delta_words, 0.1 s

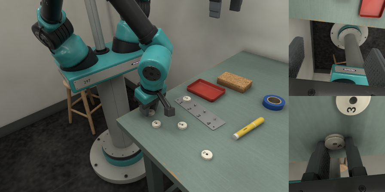R -28 442 540, -18 96 20, -75 0 -66, 27. L 262 197 742, 0 100 0, -83 0 -55, 94. Camera 1258, -5 58 81, 100 9 0

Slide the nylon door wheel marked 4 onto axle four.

R right 7 up 20 near 2 cw 1 close 27
